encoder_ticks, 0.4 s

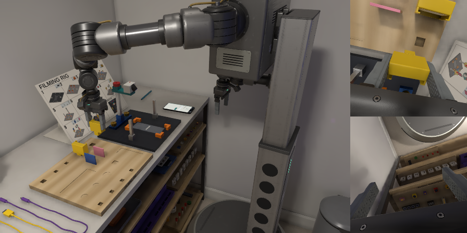R joints -27 6 -12 131 -1 -103 14, 226 -221 26, 0 0 -100, 0 100 0, 110. L joints 85 35 -115 79 -63 1 51, 563 339 110, -1 1 -100, 99 10 -1, 58. Torso joints 877. Base. Camera -258 1043 703, 46 -75 -48, -86 -51 -2
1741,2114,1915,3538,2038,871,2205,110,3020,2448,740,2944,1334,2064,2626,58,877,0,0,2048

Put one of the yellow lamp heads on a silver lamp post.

1741,2114,1916,3541,2039,868,2204,110,3111,2422,747,3165,1232,2068,2854,48,876,0,0,2048
